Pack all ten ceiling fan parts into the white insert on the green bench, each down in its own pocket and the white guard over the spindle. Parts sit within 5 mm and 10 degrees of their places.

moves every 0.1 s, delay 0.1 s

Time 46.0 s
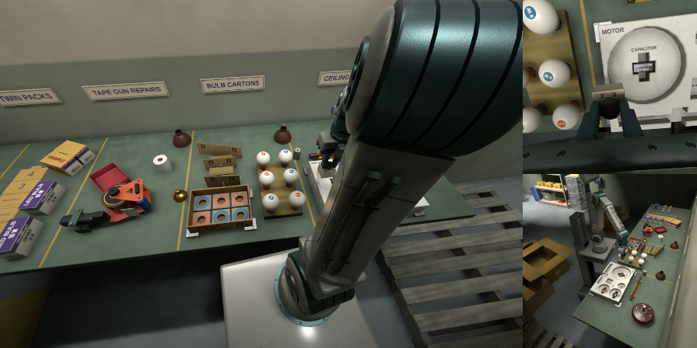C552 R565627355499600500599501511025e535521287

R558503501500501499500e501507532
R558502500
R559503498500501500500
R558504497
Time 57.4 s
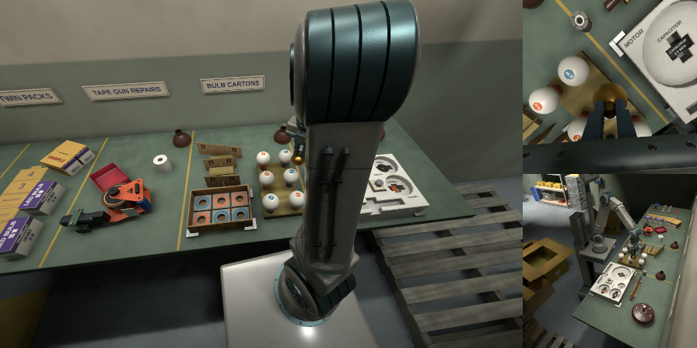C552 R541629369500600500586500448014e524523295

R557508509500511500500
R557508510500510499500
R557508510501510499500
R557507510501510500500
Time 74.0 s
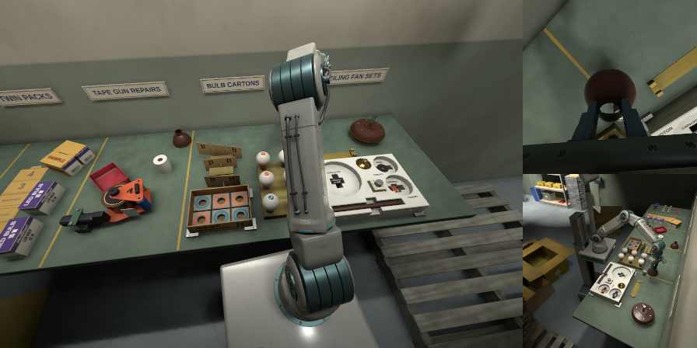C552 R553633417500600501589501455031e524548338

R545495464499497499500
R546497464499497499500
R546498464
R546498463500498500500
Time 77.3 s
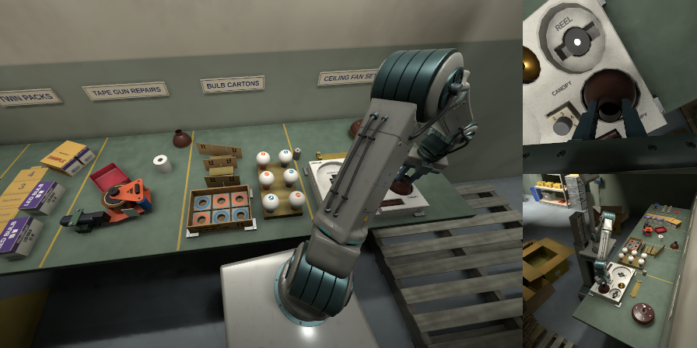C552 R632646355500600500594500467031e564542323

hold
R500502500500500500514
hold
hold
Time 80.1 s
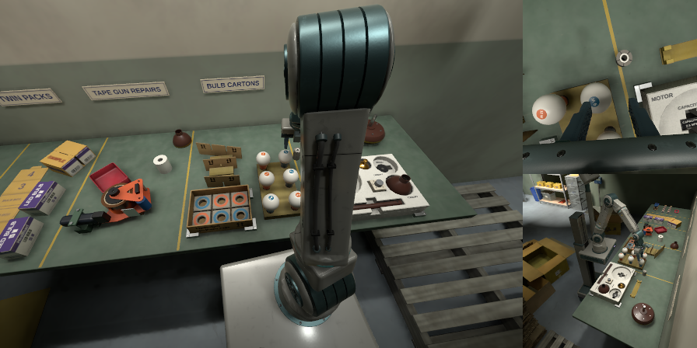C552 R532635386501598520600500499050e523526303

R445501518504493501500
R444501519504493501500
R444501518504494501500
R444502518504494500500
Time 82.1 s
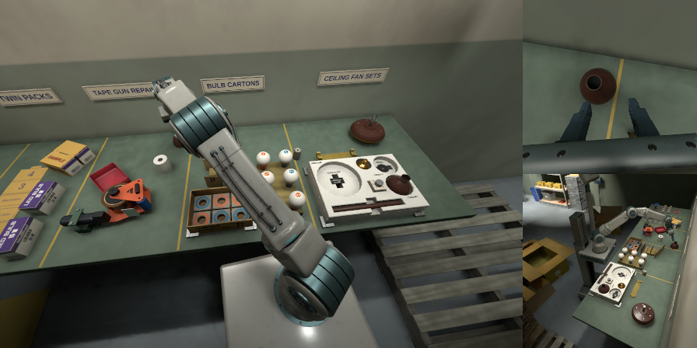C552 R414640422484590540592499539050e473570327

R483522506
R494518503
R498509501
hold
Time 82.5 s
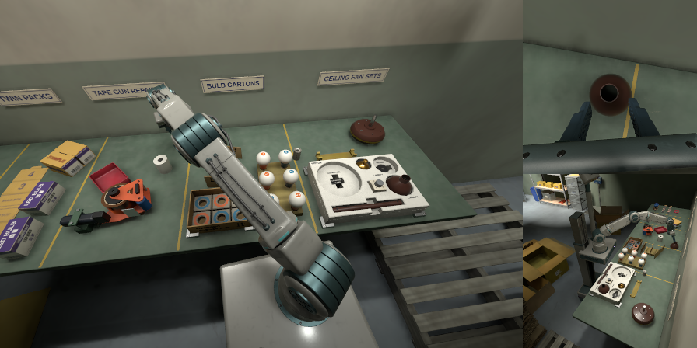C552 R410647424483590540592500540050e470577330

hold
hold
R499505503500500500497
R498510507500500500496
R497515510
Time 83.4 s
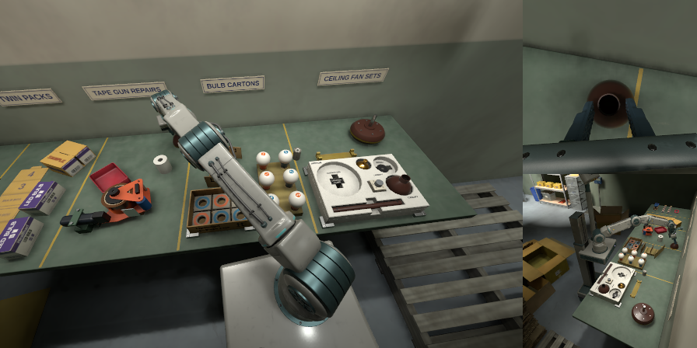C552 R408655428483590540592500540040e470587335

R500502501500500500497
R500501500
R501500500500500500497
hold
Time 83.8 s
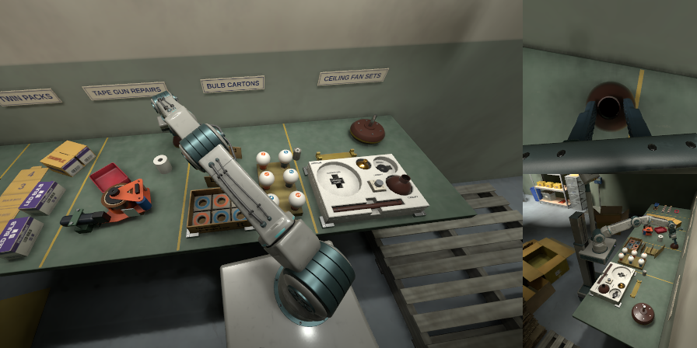C552 R408655429483590540592500540034e470588335

R500499500500500500497
hold
R500500500500500500497
R500498500
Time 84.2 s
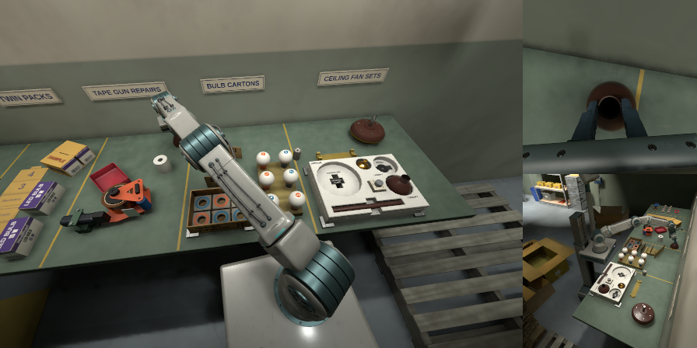C552 R408655429483590540592500540030e470588335

R501490500
R502479500
R507465498
R514455496
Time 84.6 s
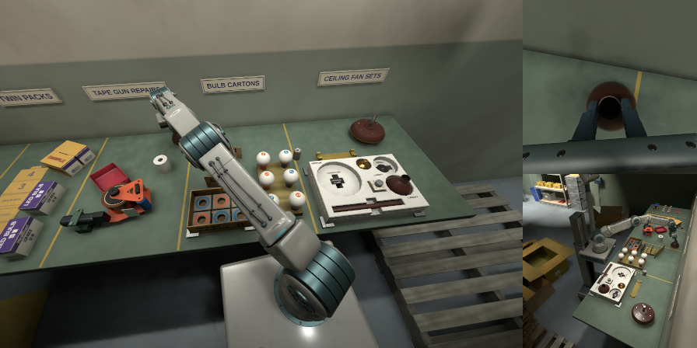C552 R409648428483590540592500540030e471584334

R526453494500501500500
R537458491
R546467489500502500500
R551473488500503500500
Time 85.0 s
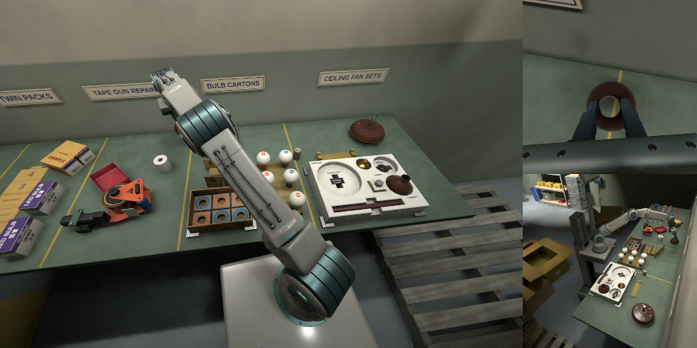C552 R422630425483590541592500539030e478563327

R555480488500504500500
R557485487500504500500
R557490487499505500500
R557493487499505500500
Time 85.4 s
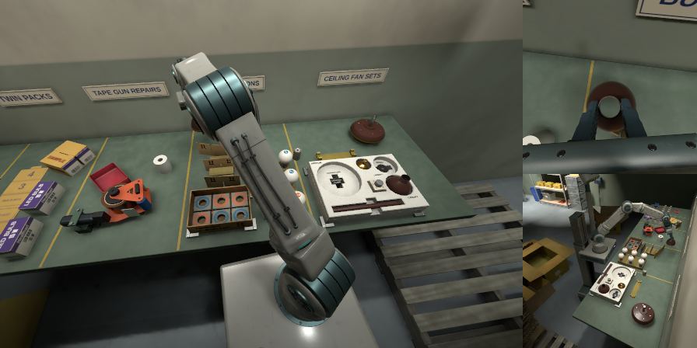C552 R442624421485590542594500534030e487549321

R558496487500506499500
R558497486500506499500e523478481
R558498486500505500500e523481483
R558500487499505500500e525483486
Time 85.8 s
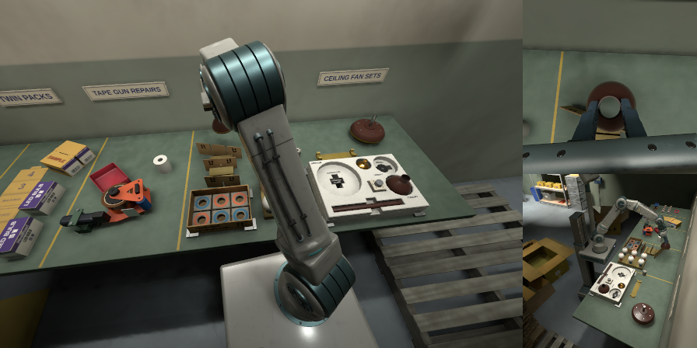C552 R469622415488590543597500526030e501536312

R559500488499505500500
R558500487500505500500
R558501487500506499500
R558501487500506499500
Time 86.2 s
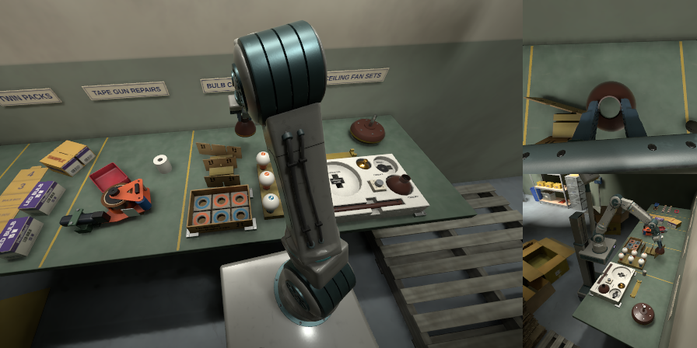C552 R493622410492590543598500518030e512529306

R558501487500505500500
R559500487500505500500
R559500487500506500500
R557500487499506500500
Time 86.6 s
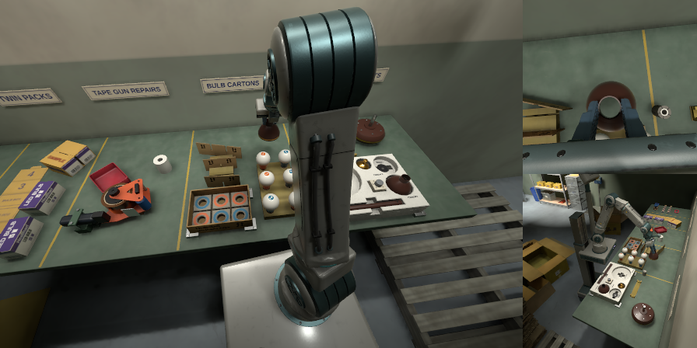C552 R518622405495590544599500511030e522526302

R557501487499505500500
R558501487500505499500
R559500487500505499500
R558500487500506500500
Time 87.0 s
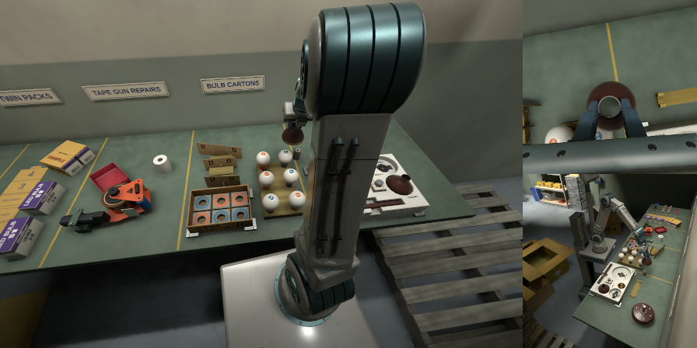C552 R542623399499590544600500503030e529524299

R558500487500506500500
R558501487500505500500
R558500487500505500500
R558501487500505500500
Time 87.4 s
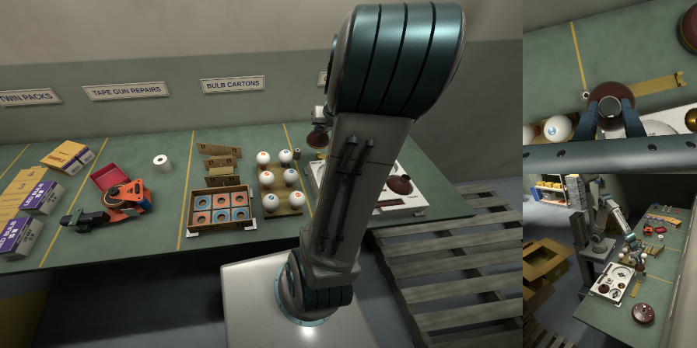C552 R563623394501590544600500497030e534524298

R558500487500506499500
R558500487500506499500
R558500487500505500500
R558501487500505500500
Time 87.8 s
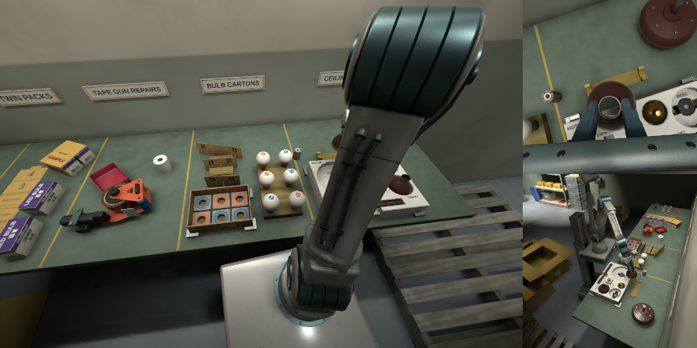C552 R590623388505590544599500488030e542525301

R558501487500504500500
R558501487500504500500
R558501487500503499500e522510516
R555504488500503499500e523512516
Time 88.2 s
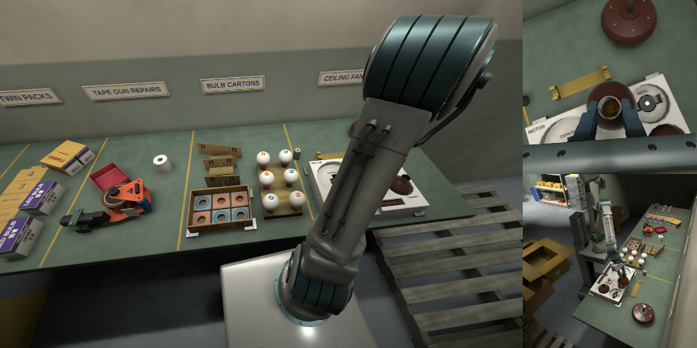C552 R614624383507590543598500483030e551528307

R545514490e524513516
R535525492
R521529496
R509526498
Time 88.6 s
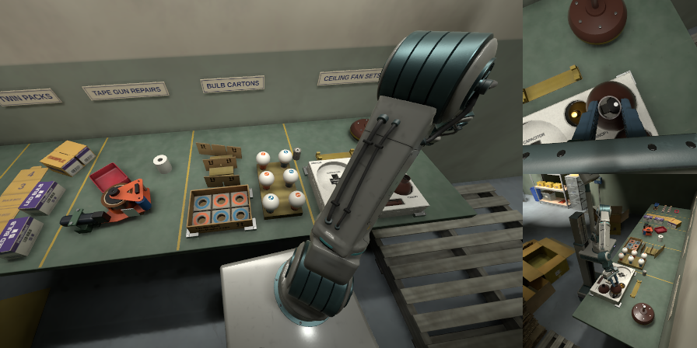C552 R629632380508590543598500481030e560534313

R501515499
hold
hold
R500499500
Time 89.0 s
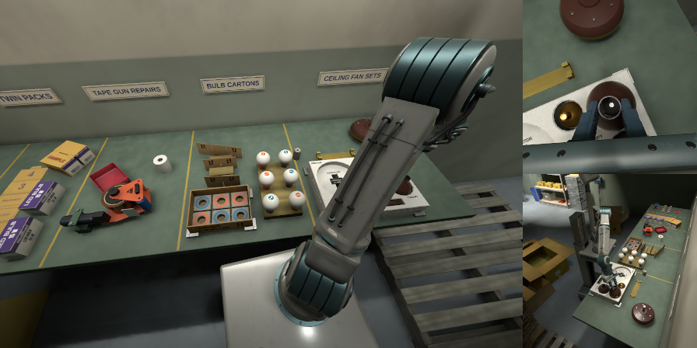C552 R629636380508590543598500481030e562535314

R500501500
R500506500
R500512500
R500515500
R500515500
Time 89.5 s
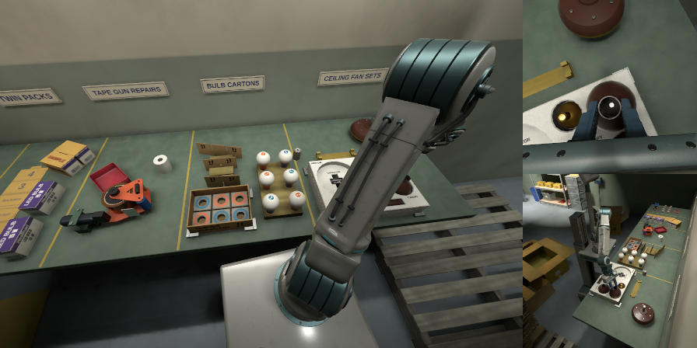C552 R630639380508590543598500481030e564536315

R500514500
R500513500
R500508500
hold
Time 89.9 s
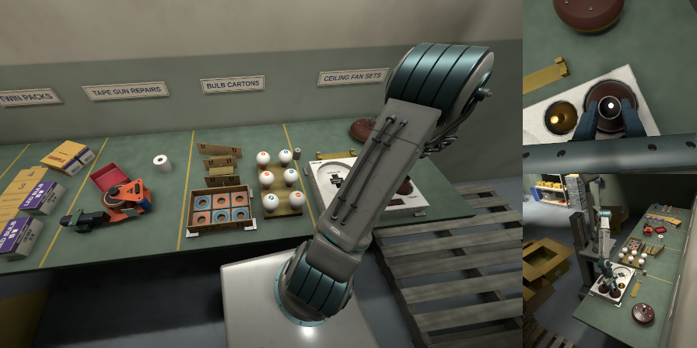C552 R630645380509590543598500481030e566538316

hold
R500501500500500500514
hold
hold
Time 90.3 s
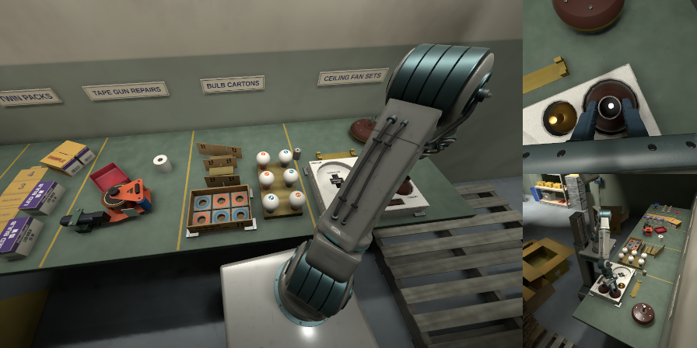C552 R630645380509590543598500481044e566538316

hold
R500498500
R500492500
R500484501
R500476508
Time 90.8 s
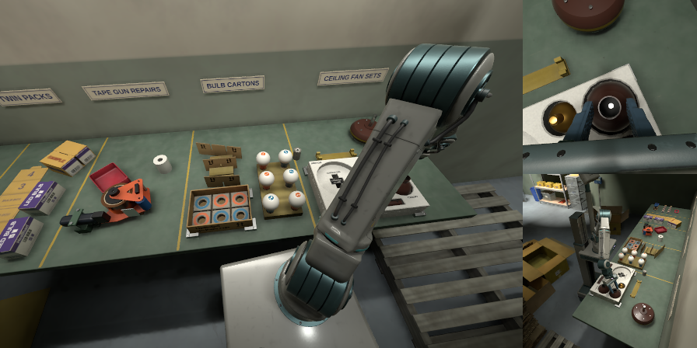C552 R630644380509590543598500481044e565538316

R500474518
R501477532500501501500
R502483544499502501500
R503488551499503500500
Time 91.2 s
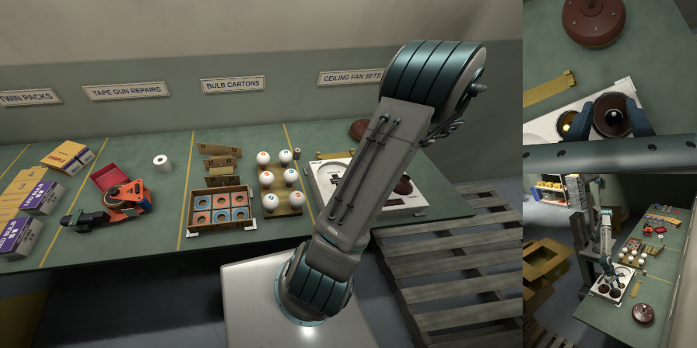C552 R630634387508590543598500481044e562537318

R503492553499502500497
R503493552499502500500e500528534
R503493552499503500500
R502493553
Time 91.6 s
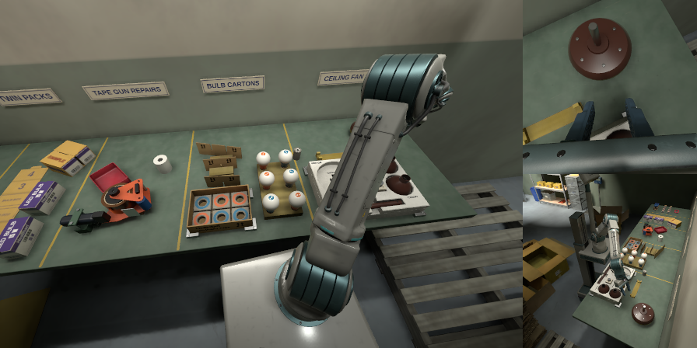C552 R631630408509591541597500477041e562547330

R504493550500502500500
R504496544500502500500
R502500536
R501507523
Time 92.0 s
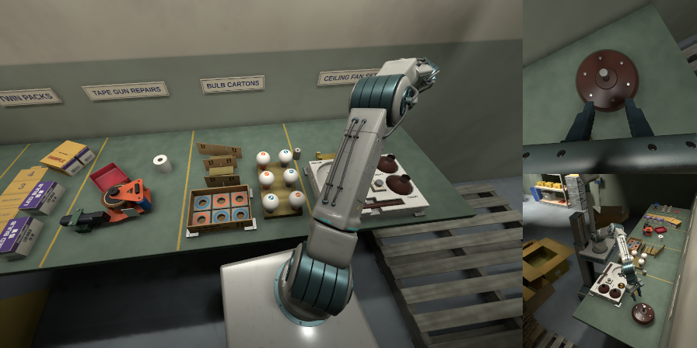C552 R632628430511592539596500474041e566565344

R501512512
R501510505
hold
hold
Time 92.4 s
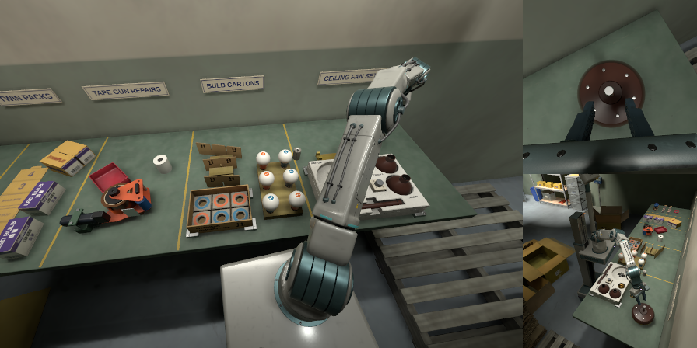C552 R632632435511591539596500474041e568569346

hold
hold
R500507502
R501515505
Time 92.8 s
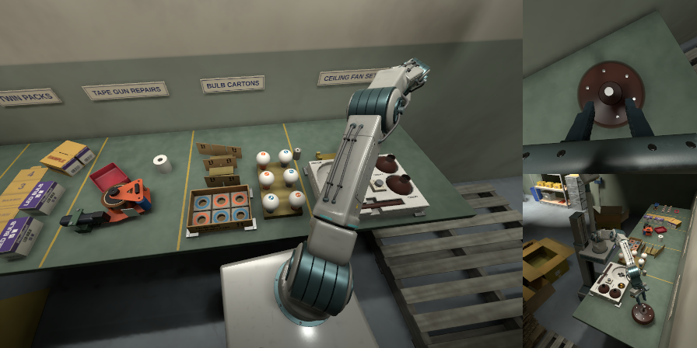C552 R632632435511591540596500474041e568569346

R503526510
R504532514
R504531514
R503526511
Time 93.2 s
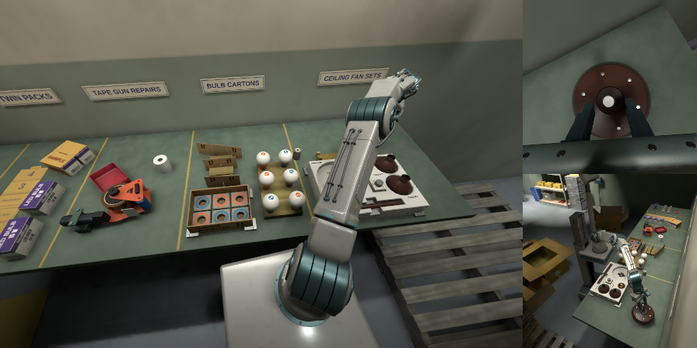C552 R633643439511591539597500474041e570576349

R502518508
R502512505500500500460
R501506503
R500503501
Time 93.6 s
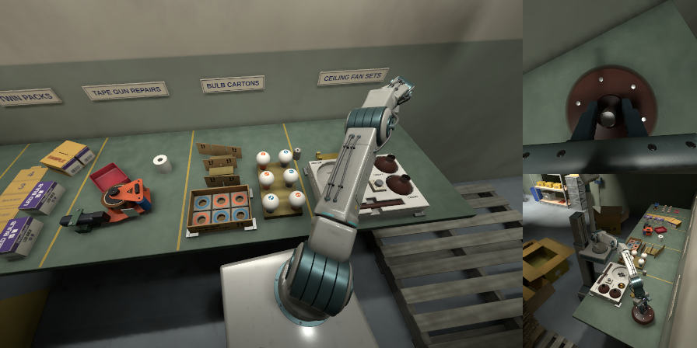C552 R634650442511591539597500474016e573584351

hold
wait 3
R500495500
R499487500
R498474497
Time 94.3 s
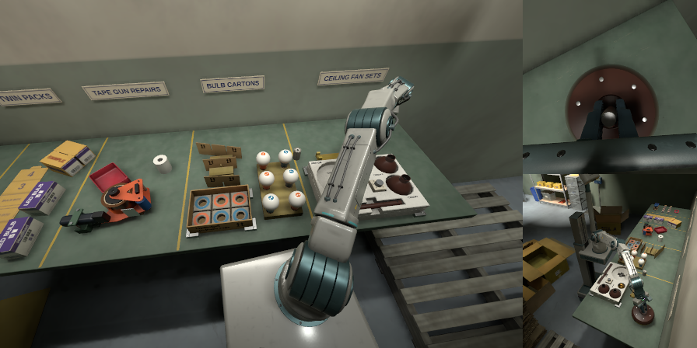C552 R634649442511592539596500474017e573584350

R495461493
R488453482501498500500
R480455474501495500500e475447484
R473462464500492500500e470442477
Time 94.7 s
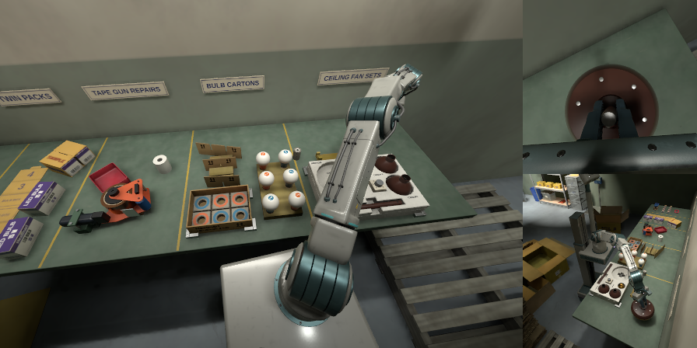C552 R630634436509591540597500477017e567569346

R469472458500490500500
R467479455500489500500
R466483453500489500500
R465487453500489500500
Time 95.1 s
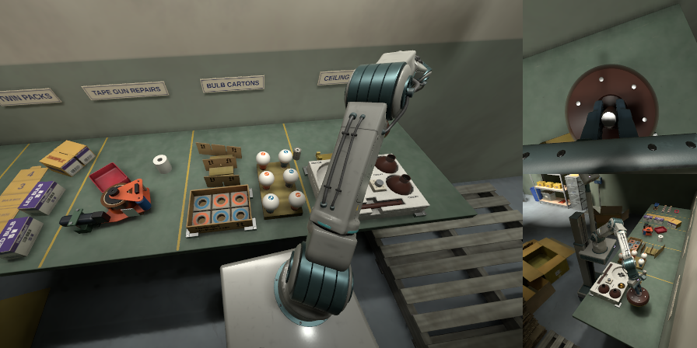C552 R617626419504591541600500491017e557547333

R465490453500488500500
R466492453500488500500
R466492453500488500500
R466493453500489500500
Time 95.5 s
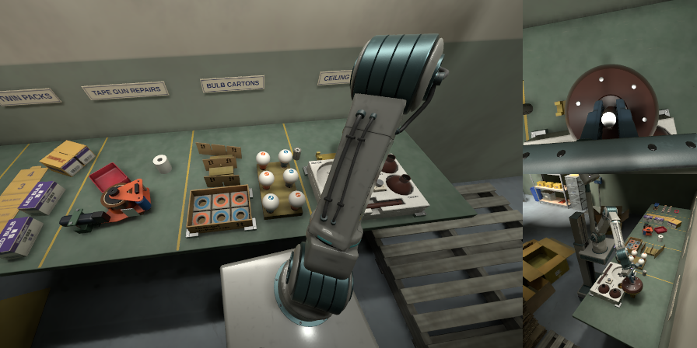C552 R603623400497591541600500508017e551533316

R465493453500489501500
R466494453500488500500
R467494453500488500500
R468494454500490500500
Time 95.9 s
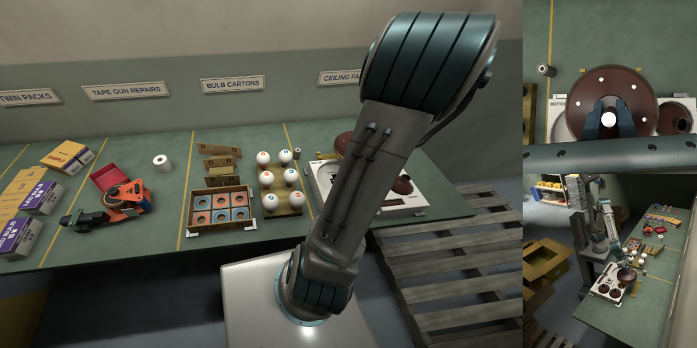C552 R589622381490591540597500525017e545525298

R470496458500492500500
R476504466500495500500
R482512475500497501500
R491517486
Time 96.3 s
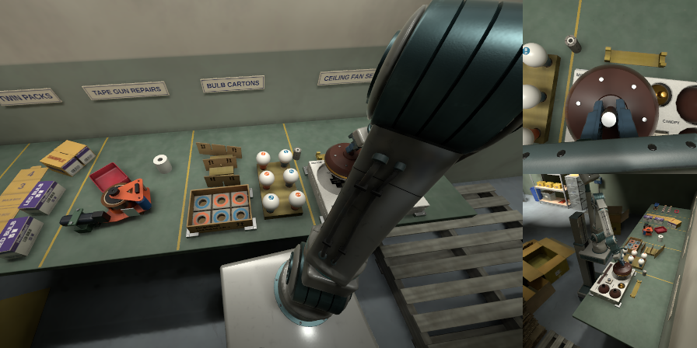C552 R579624367487591539595500532017e542521286

R496515493
R500508498
R500501499
hold
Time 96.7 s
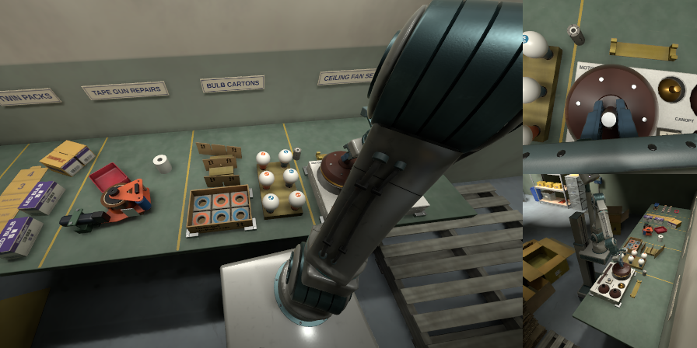C552 R578629365486591539595500533017e542521287

hold
R500503498
R500508498
R500511498
R500510499
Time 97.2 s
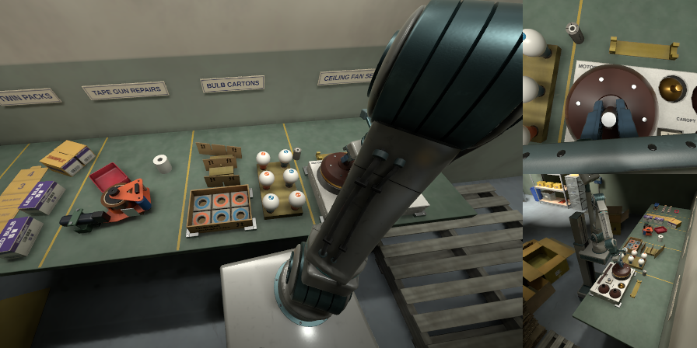C552 R578631365486591539595500533017e543522288

R500510498
R500509498
R500508499
R500507499
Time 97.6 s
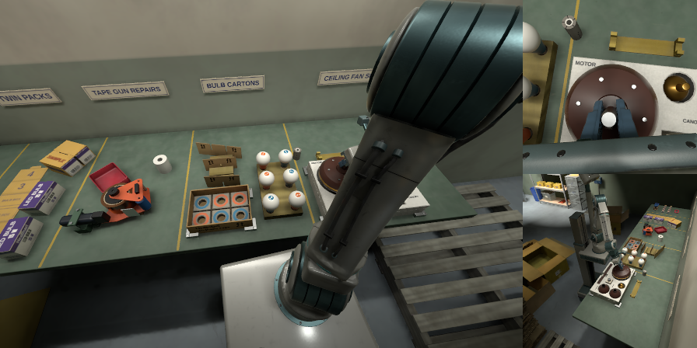C552 R578637364486591539594500533017e544523293

R500504499
hold
hold
R500500500500500500514
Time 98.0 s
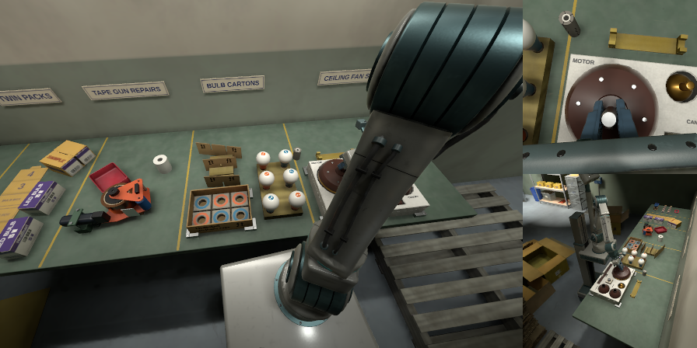C552 R578639364487591539594500533017e545523294

hold
hold
hold
R499499500
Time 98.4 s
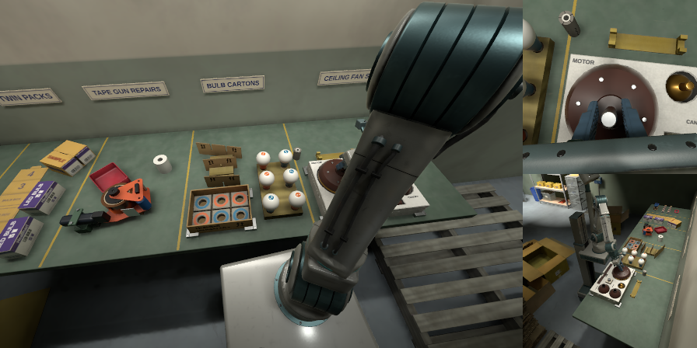C552 R578639365487591539594500533031e545523294

R499491500
R499480500
R494466500
R486458501499500500500
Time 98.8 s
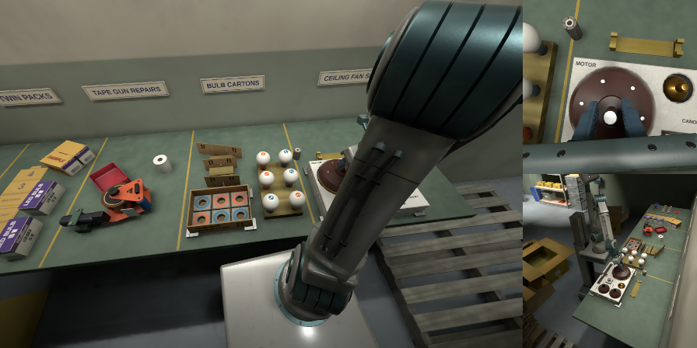C552 R577632365487591539595500533031e542522288

R471461503
R458471505498500500500
R449485506497500499500
R445495507497500499540
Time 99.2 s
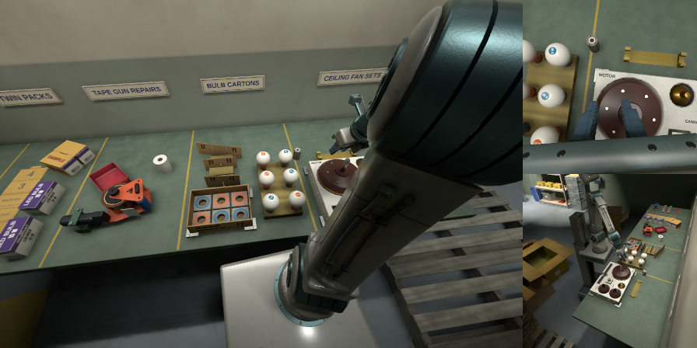C552 R562619367488592536595500533031e537520276

R442503506497500499540
R442506506496500499540
R442508507495500499515
R443509507495500499500
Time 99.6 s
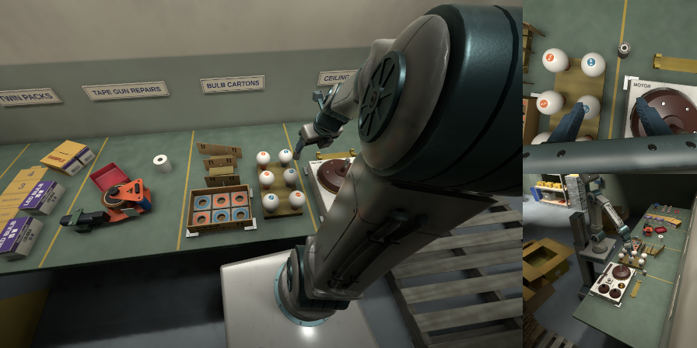C552 R538621369490594531594500533076e535520276

R443508507496500499500
R443507506496500499500
R442508507496500499500
R442508507496500499500
